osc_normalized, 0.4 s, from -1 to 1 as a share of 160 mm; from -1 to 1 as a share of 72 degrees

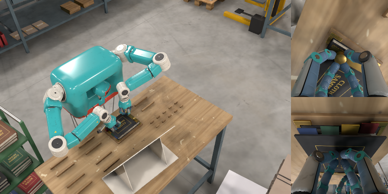R 311 -60 57, 1 41 -91, -72 64 28, 9, tips 0 -11 123, 12 0 123, 0 11 123, -12 0 123. L 273 61 58, 0 0 -100, 19 98 0, 17, tips 0 21 125, 17 0 124, 0 -9 119, -11 0 121. Base. Camera 1316 -731 1494, -52 48 -71, 71 70 -4

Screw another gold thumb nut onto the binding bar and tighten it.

[0.000, 0.000, 0.000, 0.000, 0.000, 0.000, 0.74, 0.000, 0.000, 0.000, 0.000, 0.000, 0.000, 0.000, 0.000, 0.000, 0.000, 0.000, 0.000, 0.000, 0.000, 0.000, 0.000, 0.000, 0.000, 0.62, 0.000, 0.021, 0.000, 0.026, 0.000, 0.000, 0.000, -0.028, 0.005, -0.030, 0.000, 0.003, 0.000, 0.000, 0.000]
